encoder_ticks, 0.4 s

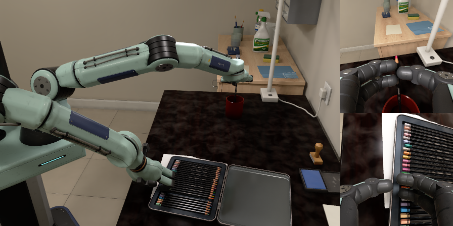R joints -37 77 16 77 -10 30 -3, 427 404 20, -15 51 -85, 79 58 21, 7, tips 0 -17 159, 15 9 159, -15 15 161. L joints 34 57 -66 68 -32 35 173, 193 1027 169, -52 69 -50, 80 60 1, 0, tips 0 12 159, 15 -8 160, -15 -8 160. Torso joints 469. Camera 1155 -83 785, -70 52 -48, 60 80 -2
1630,2920,2227,2928,1930,2391,2015,7,0,-17,159,15,9,159,-15,15,161,2437,2697,1293,2821,1682,2443,4014,0,0,12,159,15,-8,160,-15,-8,160,469

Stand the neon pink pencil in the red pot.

1631,2922,2227,2927,1930,2390,2015,3,0,-16,158,15,8,159,-15,11,159,2424,2760,1249,2832,1768,2411,4016,0,0,-1,151,15,2,154,-15,3,154,470
